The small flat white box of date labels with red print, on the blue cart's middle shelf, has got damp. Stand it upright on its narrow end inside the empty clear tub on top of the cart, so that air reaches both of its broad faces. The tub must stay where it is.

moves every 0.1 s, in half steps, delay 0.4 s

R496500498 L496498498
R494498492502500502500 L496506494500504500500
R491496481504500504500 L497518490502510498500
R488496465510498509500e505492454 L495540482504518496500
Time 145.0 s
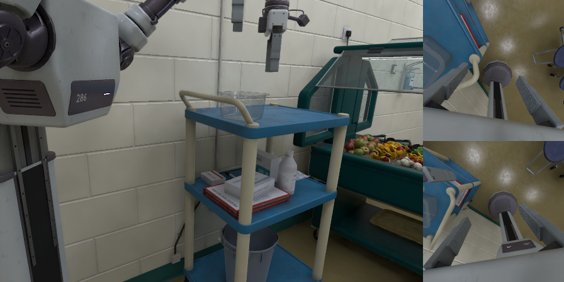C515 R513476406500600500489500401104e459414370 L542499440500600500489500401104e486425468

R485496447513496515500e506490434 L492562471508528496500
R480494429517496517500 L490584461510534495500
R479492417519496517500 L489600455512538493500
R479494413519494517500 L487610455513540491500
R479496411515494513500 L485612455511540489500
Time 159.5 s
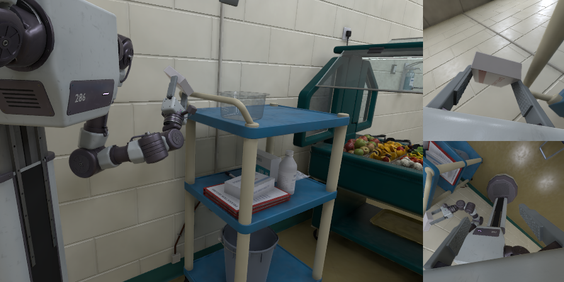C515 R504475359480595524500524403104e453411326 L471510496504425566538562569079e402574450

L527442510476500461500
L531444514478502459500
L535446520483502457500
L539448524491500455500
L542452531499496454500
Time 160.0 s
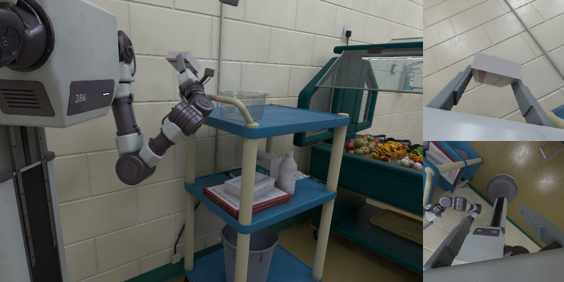C515 R504475359480595524500524403104e453411326 L478491496471445578556557560079e450571438

L544460535511490455500e605410486
L544470537517486455500e589410487
L544480537518484459500e581406493
L540486536516484461500e579394491
L540492538510484467500e573380484
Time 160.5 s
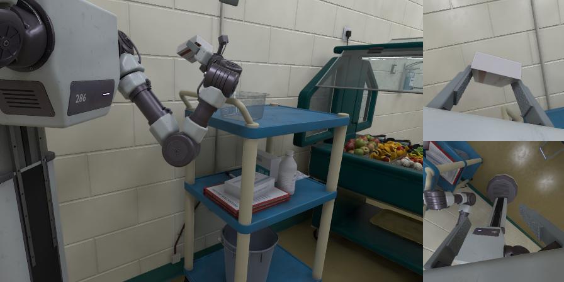C515 R504475359480595524500524403104e453411326 L487479501454464581572538558079e478555433

L540498538504484472500e569366486
L538500534495486478500e557358487
L538504530489490481500e547354491
L537506524483494483500
L537508516481498481500
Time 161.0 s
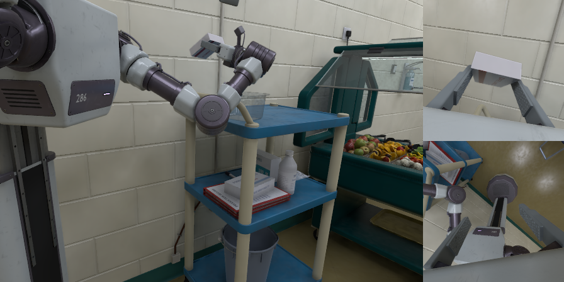C515 R504475359480595524500524403104e453411326 L498476511432473568569506572079e499530430

L536510506479502479500
L536512496478504473500
L537516488476504469500
L537518480474504466500
L538522474472504462500
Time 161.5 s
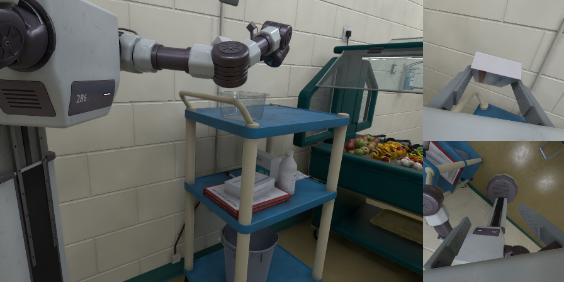C515 R504475359480595524500524403104e453411326 L508478517424493564564503577079e510495429

L538524470470502460500
L538528466468498458500
L538534462468496458500
L536540462468494462500
L532544466472492466500
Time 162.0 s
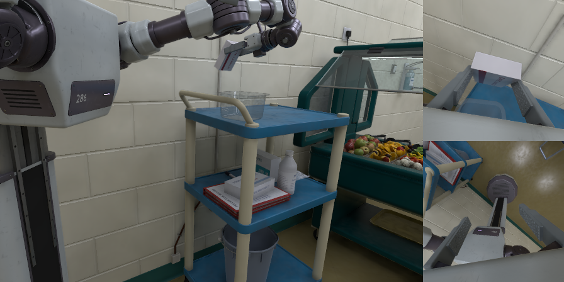C515 R504475359480595524500524403104e453411326 L519482513429528564567500574079e507462431

L522544473477494477500
L513538483485496485500
L504522492
L498508498498498498500
hold
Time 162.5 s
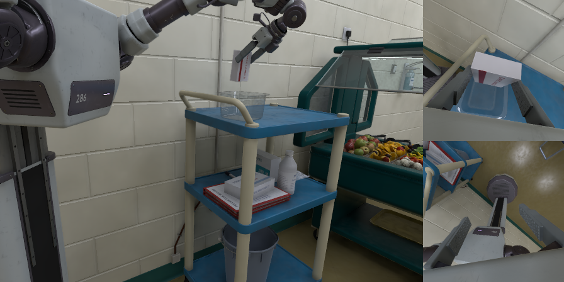C515 R504475359480595524500524403104e453411326 L529491504441564550563497578079e500441441

hold
hold
hold
hold
L496500500
hold
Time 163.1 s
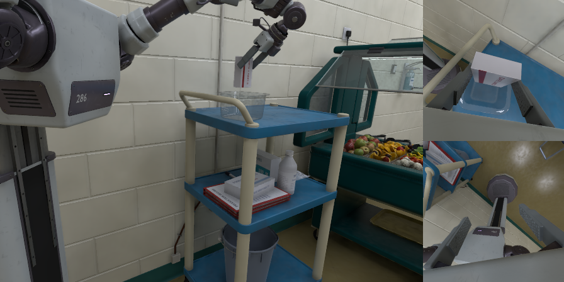C515 R504475359480595524500524403104e453411326 L530496502443569546562499579079e499440444

L496498500
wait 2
L496498500
L498502500
L500512500
R496500500 L502526500498500498500
L502540500
L500552500498500498500
L498562500
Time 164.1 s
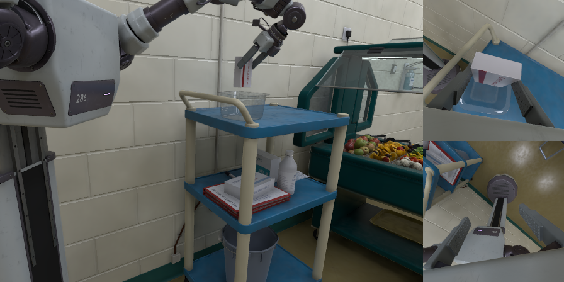C515 R504475359480595524500524403104e453411326 L530496503443569546562499579079e499440444

L498568498
L498566498
L496560500
L496550500
L496538500
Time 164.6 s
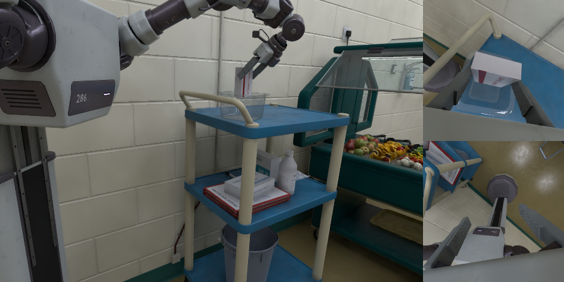C515 R504475360480595524500524403104e453411326 L531509503444570545562499579079e503446443

L496530498
L496524500
L496518500
L498510500
hold
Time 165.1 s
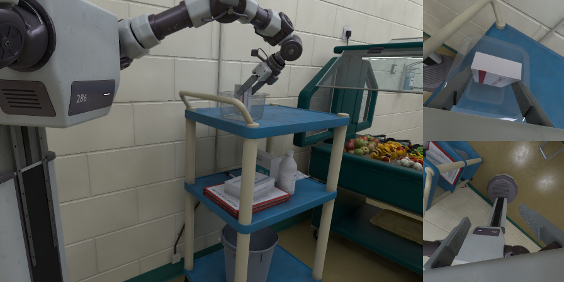C515 R504475360480595524500524403104e452411326 L531521503444570545562499579079e505452442

hold
hold
L496502500500500500506
hold
hold
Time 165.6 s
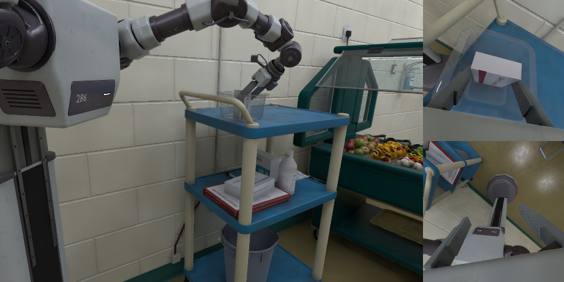C515 R504475359480595524500524403104e453411326 L531525503444570545562499579079e506454442

hold
L498492498
L500486496
L504476494
L507466490
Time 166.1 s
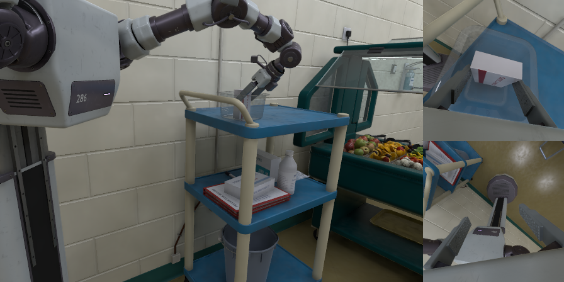C515 R504475359480595524500524403104e453411326 L531526503444570545562499579085e507455442

L511454487
L517440483
L521426479
L525416477
L523416477500500500519
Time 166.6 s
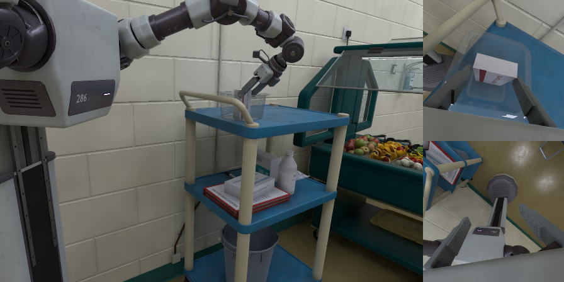C515 R504475360480595524500524403104e453411326 L533519501444570545562499579085e505451443

L523422479
L517434481e501500512
L513452485e504508502
L507470488e506510498
L500486494500500500500e506512502
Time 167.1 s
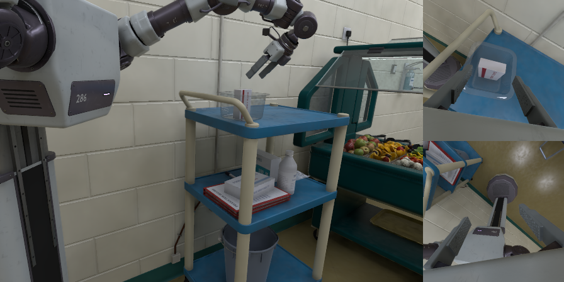C515 R504475359480595524500524403104e453411326 L539502496444570545562499579087e503446448

hold
hold
hold
hold
hold
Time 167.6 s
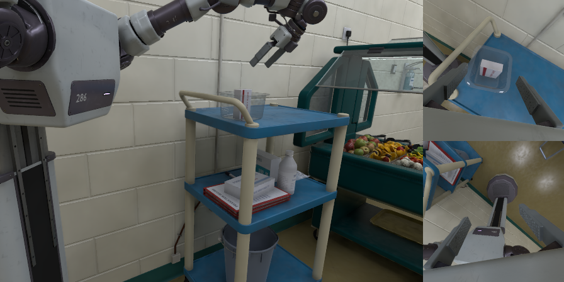C515 R504475359480595524500524403104e453411326 L542493493444570545562499579104e503445448

hold
hold
hold
hold
hold
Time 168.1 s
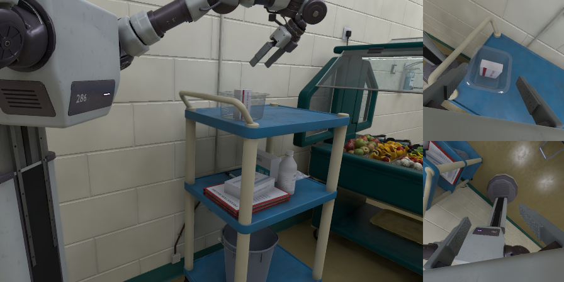C515 R504475359480595524500524403104e452411326 L542493494444570545562499579104e503445448

hold
hold
hold
hold
hold
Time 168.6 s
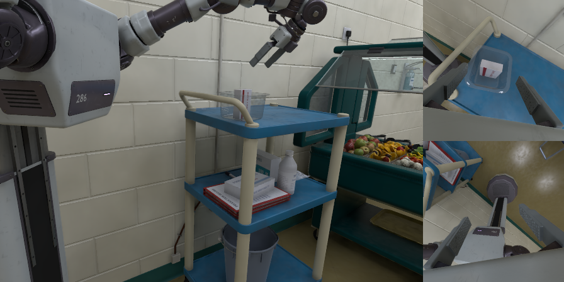C515 R504475359480595524500524403104e453411326 L542493494444570545562499579104e503445448

done
